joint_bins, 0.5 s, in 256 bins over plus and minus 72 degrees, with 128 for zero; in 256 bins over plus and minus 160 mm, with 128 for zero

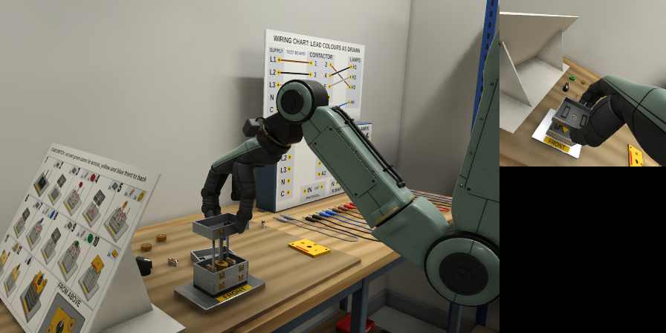R joints -34 1 134 -1 -97 17, 434 275 158, -6 16 -98, 94 35 0, 55, tips 19 19 149, 30 93 150, 8 94 150, -13 52 68. Torso joints 707. Base. Camera -262 517 399, 91 -37 -19, -38 -93 2

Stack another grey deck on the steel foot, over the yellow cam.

128 125 125 128 134 128 89 128 128 128 128 128 128 128 128 128 128 128 128 128 128 128 128
